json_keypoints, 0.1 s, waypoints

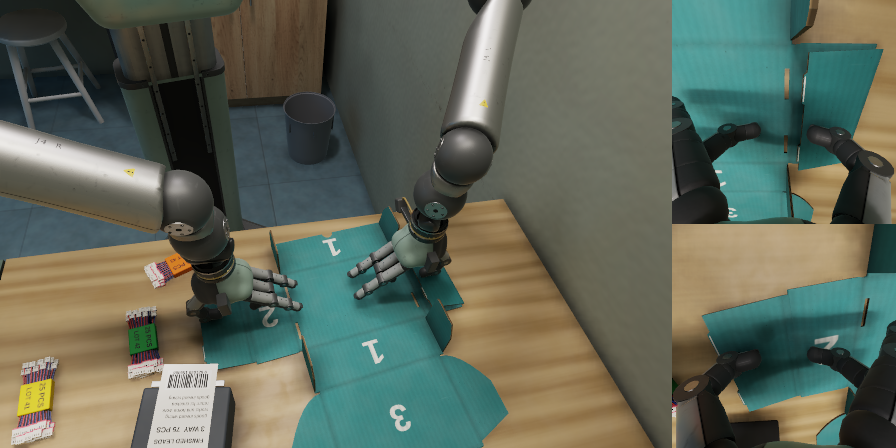R 478 -36 813, 3 12 -99, 19 97 12, 46, tips 0 -32 129, 23 102 129, 0 31 130, -23 102 129. L 534 274 820, 0 1 -100, 18 98 1, 46, tips 0 33 130, 23 -102 130, 0 -31 131, -23 -103 129. Base. Camera 853 -90 1515, -54 33 -77, 42 90 9
{"right": {"points": [474.8, -50.7, 932.3, 471.8, -68.3, 809.2, 484.0, -4.4, 817.2], "thumb": [0.0, -32.4, 128.9], "index": [23.0, 102.5, 129.2], "middle": [0.0, 30.9, 130.3], "ring": [-23.0, 102.5, 129.2]}, "left": {"points": [534.2, 273.4, 940.2, 539.8, 306.6, 820.4, 527.5, 241.7, 820.0], "thumb": [0.0, 32.7, 130.4], "index": [23.0, -101.9, 129.8], "middle": [0.0, -31.2, 130.5], "ring": [-23.0, -102.6, 129.0]}, "base": [0.0, 0.0, 0.000]}

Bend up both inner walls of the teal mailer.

{"right": {"points": [474.7, -50.2, 921.3, 471.5, -67.8, 798.1, 485.0, -3.7, 806.3], "thumb": [0.0, -32.2, 129.7], "index": [23.0, 102.7, 129.0], "middle": [0.0, 30.8, 130.2], "ring": [-23.0, 102.7, 129.0]}, "left": {"points": [533.9, 273.6, 924.5, 539.6, 306.5, 804.6, 527.2, 241.8, 804.3], "thumb": [0.0, 32.1, 130.8], "index": [23.0, -103.4, 128.8], "middle": [0.0, -31.2, 130.2], "ring": [-23.0, -102.5, 129.1]}, "base": [0.2, 0.6, 0.000]}
